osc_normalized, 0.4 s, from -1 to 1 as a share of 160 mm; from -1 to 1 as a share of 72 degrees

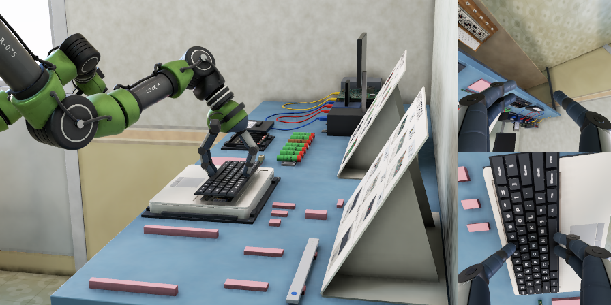R 620 27 73, 0 0 -100, -86 51 0, 61, tips 0 -40 146, 12 38 147, -12 38 147. L 415 420 137, 48 28 -83, -40 91 8, 59, tips 0 39 146, 12 -37 147, -12 -37 147. Base. Camera 222 -1399 503, 26 93 -26, 96 -28 -3

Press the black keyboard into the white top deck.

[0.002, 0.067, -0.037, 0.000, 0.000, 0.000, 0.27, 0.000, 0.000, 0.000, 0.000, 0.000, 0.000, 0.000, 0.000, 0.000, 0.000, 0.000, 0.000, 0.000, 0.000, 0.000, 0.06, 0.000, 0.000, 0.000, 0.000, 0.000, 0.000, 0.000, 0.000, 0.000, 0.000, 0.000, 0.000]
